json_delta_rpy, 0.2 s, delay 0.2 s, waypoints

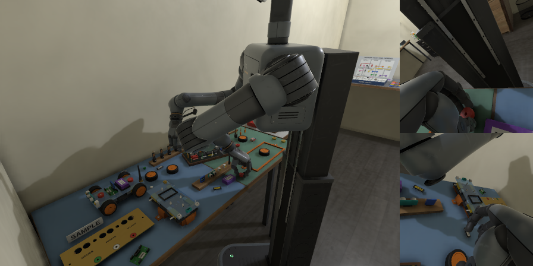R 408 -198 122, 0 1 -100, 11 99 1, 31, tips 17 14 109, 27 79 110, 6 44 75, -13 40 67. L 119 -116 16, 1 0 -100, 100 -9 1, 14, tips 16 -33 122, 25 -64 124, 6 -65 124, -13 -40 59. Base. Camera 295 733 632, 1 -91 -42, -100 0 -4

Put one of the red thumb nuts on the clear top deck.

{"right": {"position": {"x": -0.4, "y": 0.5, "z": 0.4}, "thumb": {"thumb_x": -0.1, "thumb_y": -0.5, "thumb_z": 0.0}, "index": {"index_x": -0.3, "index_y": 0.4, "index_z": 0.2}, "middle": {"middle_x": 0.0, "middle_y": 0.0, "middle_z": 0.1}, "ring": {"ring_x": -0.1, "ring_y": 0.0, "ring_z": 0.1}}, "left": {"position": {"x": 5.1, "y": 0.0, "z": 14.8}, "rotation": {"roll": -0.6, "pitch": 0.4, "yaw": -0.1}, "grip": 0.00, "thumb": {"thumb_x": 6.1, "thumb_y": -36.6, "thumb_z": -20.5}, "index": {"index_x": -2.0, "index_y": 20.5, "index_z": -8.5}, "middle": {"middle_x": 0.0, "middle_y": 22.5, "middle_z": -12.0}, "ring": {"ring_x": 0.0, "ring_y": -1.0, "ring_z": -1.8}}, "base": {"forward": -0.1, "left": 0.0, "turn_left": 0.0}}
